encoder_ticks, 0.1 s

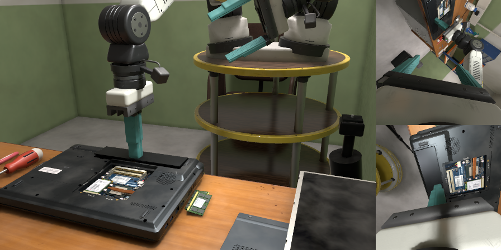R joints -13 70 -33 57 26 59 77, 775 -159 52, 1 1 -100, 100 0 1, 0. L joints 14 25 12 128 90 44 144, 576 -22 272, 37 -81 -45, 54 -20 82, 110. Camera 1351 190 353, -87 -34 -35, -36 93 -3
1897,2840,1672,2693,2342,2719,2920,0,2210,2335,2186,3499,3073,2551,3682,110

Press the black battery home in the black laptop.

1898,2846,1674,2696,2343,2713,2918,0,2210,2335,2186,3499,3073,2551,3682,110
